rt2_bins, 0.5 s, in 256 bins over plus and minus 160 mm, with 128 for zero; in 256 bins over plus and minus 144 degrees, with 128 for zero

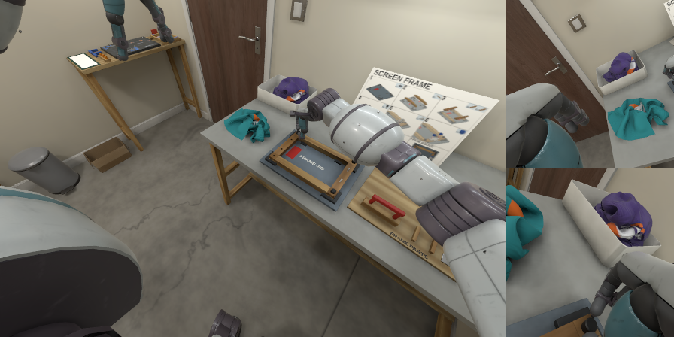R 883 140 42, 0 0 -100, 90 43 0, 12, tips 24 35 133, 26 80 135, 9 55 83. L 541 517 445, 0 0 -100, -100 0 0, 119, tips 21 13 152, 30 -130 154, 6 -130 154. Base. Camera 198 35 601, 55 29 -78, 46 -89 0

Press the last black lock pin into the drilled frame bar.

0 121 64 152 128 128 127 224 128 128 128 128 128 128 128 128 132 128 128 128 128 128 128 0 128 128 128 128 128 128 128 128 128 128 128 128
